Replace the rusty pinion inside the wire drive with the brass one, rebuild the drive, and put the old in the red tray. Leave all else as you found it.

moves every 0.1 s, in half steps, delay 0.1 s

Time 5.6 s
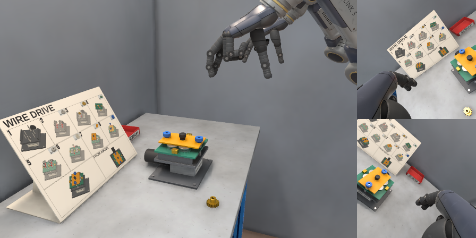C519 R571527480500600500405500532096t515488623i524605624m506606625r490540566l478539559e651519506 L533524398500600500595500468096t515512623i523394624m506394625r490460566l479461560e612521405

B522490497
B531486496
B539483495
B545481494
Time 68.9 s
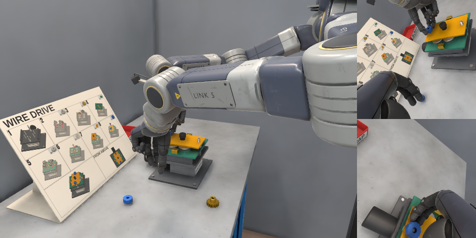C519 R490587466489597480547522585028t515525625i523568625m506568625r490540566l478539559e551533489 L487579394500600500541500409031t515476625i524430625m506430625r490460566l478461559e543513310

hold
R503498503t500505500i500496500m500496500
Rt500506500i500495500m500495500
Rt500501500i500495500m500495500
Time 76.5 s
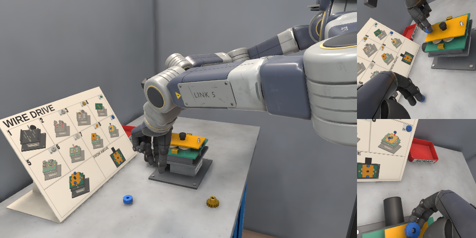C519 R490587467515597483437522574020t515527624i524563626m506562625r490540559l479540554e558532508 L487579395500600500541500409031t515476625i524430625m506430625r490460566l478461559e543513310

R500498497500384500500i498488496r500501498l500501498e529488552
R501498496498386499500l500501498
R503498497498388499500r499501498e521486535
R503498497497392500500e513482526
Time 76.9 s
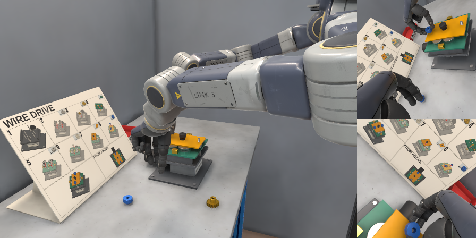C519 R489587466523597501403523499020t515528624i524563626m506562625r490541557l478541552e564530518 L487579395500600500541500409031t515476625i524430625m506430625r490460566l478461559e543513310

R505498497499398502500
R505498497500402500500t501523493r500502499l500501499
R504498498498404499500
R506498499498404499500e480494481
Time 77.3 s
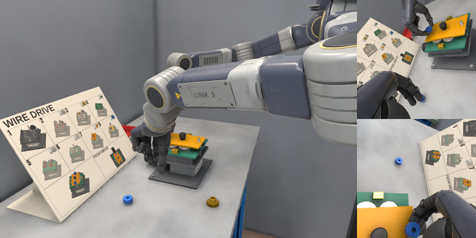C519 R489587466516597516430523432020t515528624i524563626m506562625r490543556l478542551e564529518 L487579394500600500541500409031t515476625i524430625m506430625r490460566l478461559e543513310

R508498499500400500500
R508498499500394500500
R507498501501390498500
R509498502501386498500e452472435
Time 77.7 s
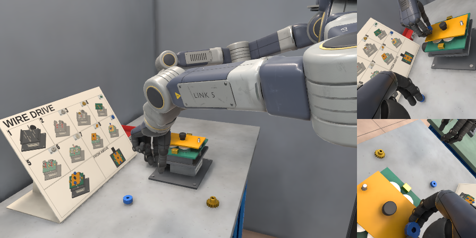C519 R490587466500597523499523403020t515528624i524563626m506562625r490543556l478542550e557527510 L487579394500600500541500409031t515476625i524430625m506430625r490460566l478461559e543513310

R509498505500384500500e452468430
R509498505500384500500e458470425
R507498504500418500500
R505498504500466500500
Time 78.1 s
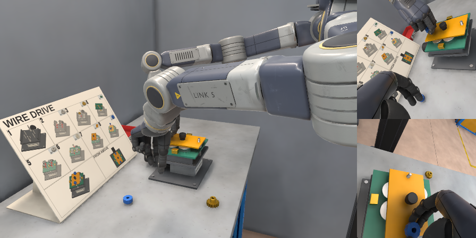C519 R490587466484598515570522432020t515528624i524563626m506562625r490543556l478542550e549521497 L487579394500600500541500409031t515476625i524430625m506430625r490460566l478461559e543513310

hold
hold
Rt501520493i499489496
Rt500509498i499495499m500496499
Rt500499500i500501500m500501500
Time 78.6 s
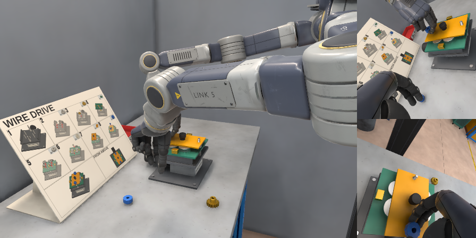C519 R490587466484598515570522432020t515528624i524563626m506563625r490543556l478542550e548521496 L487579394500600500541500409031t515476625i524430625m506430625r490460566l478461559e543513310

R503498503502508501500t500498500i499502500m500502500
R502498501502548501500t500498500i500503500m500503500
R500498500500592500500t500497500i500503500m500503500
R498498499499614502500e537520569
